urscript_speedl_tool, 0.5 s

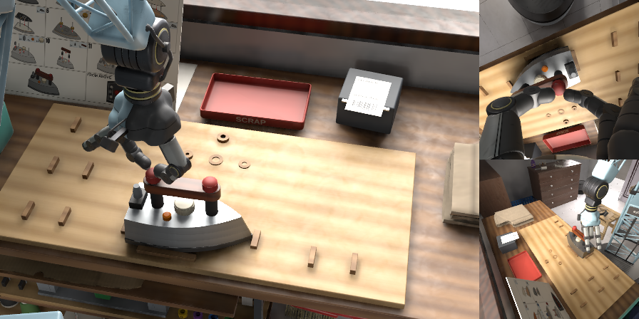R -165 926 904, -1 100 1, -80 -1 60, 13, tips 0 -19 157, 30 125 157, 0 17 160, -30 124 158. Base. Camera 1088, -1 71 71, 100 2 0

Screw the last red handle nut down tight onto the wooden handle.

speedl(in_tool([-0.003, -0.002, 0.001, 0.01, -0.03, 1.83]), a=5)
rq_move(227)
set_thumb([0.000, -0.002, 0.001])
set_index([0.000, 0.000, 0.000])
set_middle([0.000, 0.000, 0.000])
set_ring([0.000, 0.000, 0.000])
set_base([0.000, 0.000, 0.000])
